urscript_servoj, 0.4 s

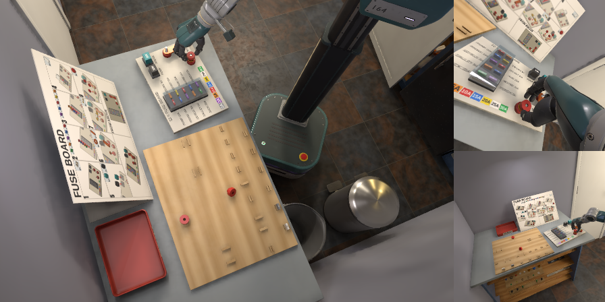R joints -53 18 43 124 23 -55 35, 187 -485 63, 1 -1 -100, 66 -75 1, 26, tips 15 26 125, 24 67 126, 6 67 125, -10 40 66, -21 39 60. Torso joints 872. Base. Camera 796 -244 1045, -32 -2 -95, -31 95 8
servoj([-0.9221, 0.3160, 0.7540, 2.1716, 0.3967, -0.9545, 0.6031])
rq_move(185)
set_thumb([0.015, 0.026, 0.125])
set_index([0.024, 0.067, 0.126])
set_middle([0.006, 0.067, 0.125])
set_ring([-0.010, 0.040, 0.066])
set_little([-0.021, 0.039, 0.060])
set_torso([0.872])
set_base([0.000, 0.000, 0.0000])

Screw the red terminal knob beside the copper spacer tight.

servoj([-0.8762, 0.2858, 0.7492, 2.1848, 0.3314, -1.0175, 0.6546])
rq_move(237)
set_thumb([0.016, 0.040, 0.121])
set_index([0.023, 0.062, 0.124])
set_middle([0.006, 0.063, 0.123])
set_ring([-0.010, 0.040, 0.063])
set_little([-0.021, 0.039, 0.057])
